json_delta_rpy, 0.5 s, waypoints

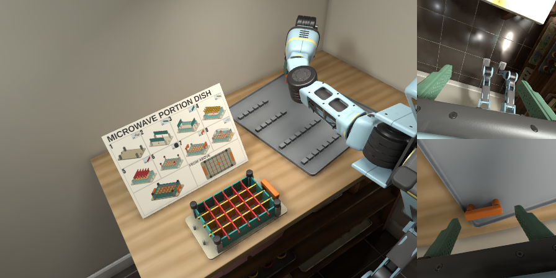R -207 -824 88, -3 -19 -98, 99 -14 -1, 90. L 387 193 247, 0 0 -100, 0 -100 0, 110. Base. Camera 736 -4 905, -35 -62 -70, -80 59 -13

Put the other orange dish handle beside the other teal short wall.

{"right": {"position": {"x": -11.6, "y": -11.1, "z": -21.3}, "rotation": {"roll": -0.6, "pitch": -0.1, "yaw": -0.4}}, "left": {"position": {"x": 0.1, "y": 0.1, "z": 0.0}, "rotation": {"roll": 0.1, "pitch": 0.0, "yaw": 0.0}}, "base": {"forward": 0.1, "left": 0.1, "turn_left": 0.0}}
